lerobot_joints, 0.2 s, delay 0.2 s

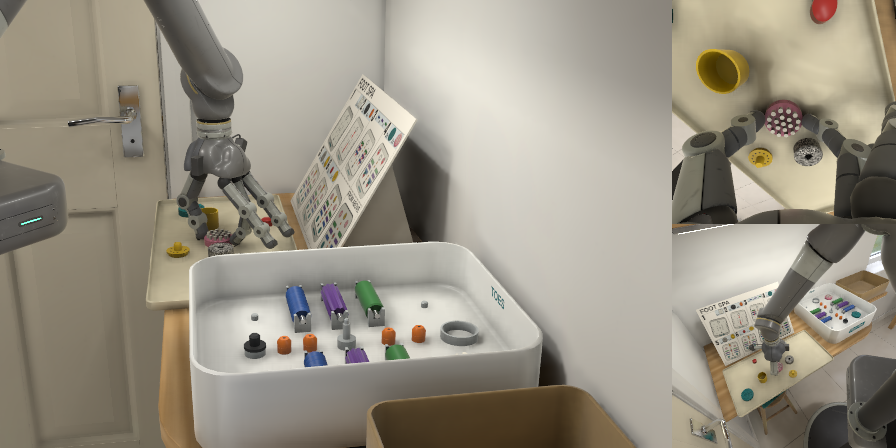R joints -61 33 21 115 -30 40 75, 153 475 27, 0 0 -100, 98 18 0, 47, tips 0 -37 176, 30 123 159, 0 34 178, -30 122 159. Torso joints 759. Base. Camera 1130 -534 539, -55 77 -34, 81 58 0
{"j1.pos": -61.3, "j2.pos": 33.5, "j3.pos": 20.8, "j4.pos": 115.3, "j5.pos": -30.3, "j6.pos": 40.3, "j7.pos": 74.8, "grip.pos": 31, "thumb_x.pos": 0.0, "thumb_y.pos": -37.0, "thumb_z.pos": 176.0, "index_x.pos": 30.3, "index_y.pos": 122.7, "index_z.pos": 158.6, "middle_x.pos": 0.0, "middle_y.pos": 33.8, "middle_z.pos": 177.8, "ring_x.pos": -30.3, "ring_y.pos": 122.5, "ring_z.pos": 158.8, "t1.pos": 758.6, "forward.pos": 0.0, "left.pos": 0.0, "turn_left.pos": 0.0}

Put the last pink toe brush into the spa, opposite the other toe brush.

{"j1.pos": -59.7, "j2.pos": 30.8, "j3.pos": 21.6, "j4.pos": 115.8, "j5.pos": -29.0, "j6.pos": 42.1, "j7.pos": 73.5, "grip.pos": 20, "thumb_x.pos": 0.0, "thumb_y.pos": -23.7, "thumb_z.pos": 172.9, "index_x.pos": 30.3, "index_y.pos": 109.8, "index_z.pos": 168.5, "middle_x.pos": 0.0, "middle_y.pos": 15.1, "middle_z.pos": 172.7, "ring_x.pos": -30.3, "ring_y.pos": 109.6, "ring_z.pos": 168.8, "t1.pos": 758.6, "forward.pos": -0.1, "left.pos": 0.0, "turn_left.pos": 0.0}
